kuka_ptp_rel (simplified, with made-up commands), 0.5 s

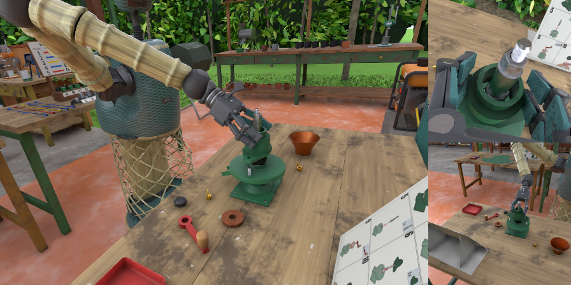R joints 137 38 33 113 -137 -30 -85, 866 -193 184, 80 18 -57, 22 -98 0, 72. Torso joints 505. Base. Camera 1207 -730 453, -63 66 -41, 74 66 -8

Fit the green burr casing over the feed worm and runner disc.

PTP_REL {A1 -2.12, A2 0.63, A3 0.77, A4 0.06, A5 -2.64, A6 -0.85, A7 1.31}
GRIP(61.7)
